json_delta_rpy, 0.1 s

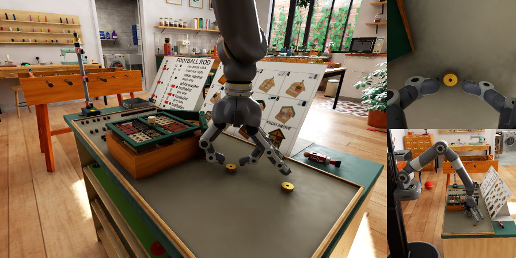R 588 -78 36, -1 0 -100, 57 -82 -1, 34, tips 0 -31 158, 30 123 158, 0 27 160, -30 122 159. Camera 186 -328 309, 67 65 -36, 69 -72 0

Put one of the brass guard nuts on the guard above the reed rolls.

{"arm": {"position": {"x": -0.2, "y": 0.1, "z": -6.3}}}
